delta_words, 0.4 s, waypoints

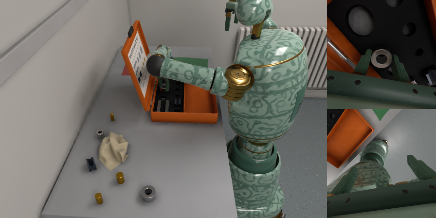R 340 495 1306, 0 100 0, 56 0 83, 110. L -17 805 1204, 0 100 0, 65 0 -76, 43. Base. Camera 861, -2 62 78, 100 2 0

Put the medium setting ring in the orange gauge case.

R right 0 L down 10 ccw 1 close 10 B500500500
